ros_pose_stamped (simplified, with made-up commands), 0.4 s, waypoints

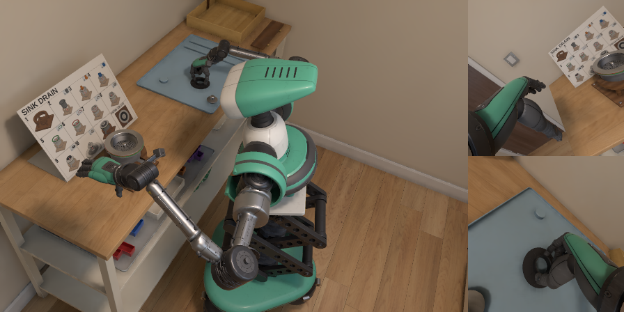R 414 -541 27, -1 0 -100, 96 -29 -1, 28, tips 15 14 124, 15 70 126, 7 44 69, -10 40 62, -21 40 56. L 517 328 270, 32 -13 -94, -87 35 -34, 96, tips 15 12 123, 21 -106 124, 4 -106 125, -13 -107 122, -28 -104 102. Base. Camera 118 1066 1235, 4 -69 -72, -98 -15 10
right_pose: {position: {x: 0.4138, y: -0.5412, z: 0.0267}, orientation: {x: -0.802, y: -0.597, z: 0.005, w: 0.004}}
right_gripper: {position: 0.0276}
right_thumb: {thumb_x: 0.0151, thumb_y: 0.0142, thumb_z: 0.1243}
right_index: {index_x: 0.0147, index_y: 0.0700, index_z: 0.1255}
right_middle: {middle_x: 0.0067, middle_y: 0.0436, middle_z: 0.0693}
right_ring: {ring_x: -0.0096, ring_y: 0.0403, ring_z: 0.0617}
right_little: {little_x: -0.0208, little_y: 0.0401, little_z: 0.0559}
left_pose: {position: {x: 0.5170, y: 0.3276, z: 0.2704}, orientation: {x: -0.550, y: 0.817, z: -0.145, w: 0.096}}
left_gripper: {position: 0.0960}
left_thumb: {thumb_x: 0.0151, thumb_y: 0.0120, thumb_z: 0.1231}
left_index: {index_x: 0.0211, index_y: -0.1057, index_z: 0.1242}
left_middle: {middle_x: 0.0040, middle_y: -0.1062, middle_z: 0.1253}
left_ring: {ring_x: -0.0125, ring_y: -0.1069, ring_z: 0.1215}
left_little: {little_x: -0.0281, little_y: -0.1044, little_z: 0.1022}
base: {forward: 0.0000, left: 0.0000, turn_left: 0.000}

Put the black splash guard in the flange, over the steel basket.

right_pose: {position: {x: 0.4174, y: -0.5278, z: 0.0638}, orientation: {x: -0.798, y: -0.602, z: 0.004, w: 0.004}}
right_gripper: {position: 0.0126}
right_thumb: {thumb_x: 0.0159, thumb_y: 0.0269, thumb_z: 0.1224}
right_index: {index_x: 0.0162, index_y: 0.0573, index_z: 0.1225}
right_middle: {middle_x: 0.0067, middle_y: 0.0436, middle_z: 0.0649}
right_ring: {ring_x: -0.0095, ring_y: 0.0402, ring_z: 0.0575}
right_little: {little_x: -0.0208, little_y: 0.0398, little_z: 0.0535}
base: {forward: 0.0000, left: -0.0001, turn_left: -0.001}
